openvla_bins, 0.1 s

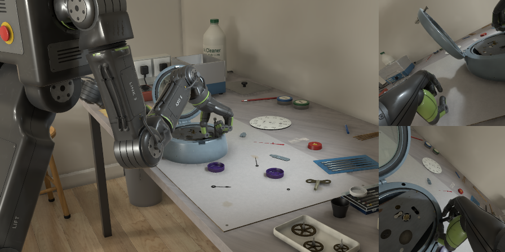R 80 34 1391, 4 94 33, 87 -19 45, 8, tips 17 30 107, 18 64 108, 6 43 74, -10 40 66, -22 39 60. L -150 9 1599, 41 87 29, -78 50 -39, 3, tips 17 -34 107, 18 -60 107, 6 -43 74, -10 -40 66, -21 -39 59. Base. Camera 554, -4 -94 -33

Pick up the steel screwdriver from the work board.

128 128 128 128 128 128 2 128 128 128 128 128 128 128 128 128 128 128 128 128 128 128 128 128 128 128 128 128 8 128 128 128 128 128 128 128 128 128 128 128 128 128 128 128 128 128 128
